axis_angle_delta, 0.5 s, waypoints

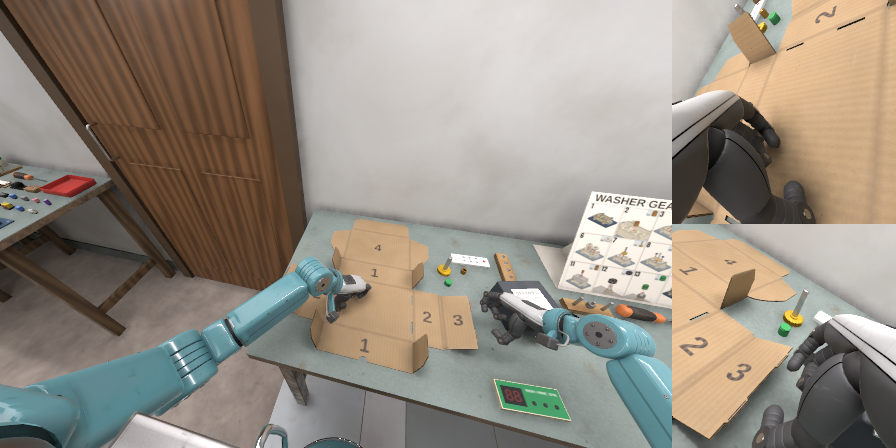R 469 -290 60, -7 34 -94, 98 20 0, 26, tips 16 18 106, 16 76 107, 6 44 74. L 479 53 -2, 0 0 -100, -70 71 0, 26, tips 16 -19 106, 16 -75 107, 6 -44 74. Base. Head 13 42. Camera 127 19 633, 72 17 -67, 23 -97 0

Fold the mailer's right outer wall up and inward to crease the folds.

right position: -0.1 0.5 -3.0; rotation: 0.52 0.13 -0.84 3.4; gripper: 2.6; thumb: 0.0 0.0 0.0; index: 0.0 -0.1 0.0; middle: 0.0 0.0 0.0
left position: 0.0 0.2 -0.8; rotation: 0.30 0.93 -0.20 0.3; gripper: 2.7; thumb: 0.1 -0.1 0.1; index: 0.0 -0.1 0.2; middle: 0.0 0.0 0.0
base: 0.0 0.0 0.0
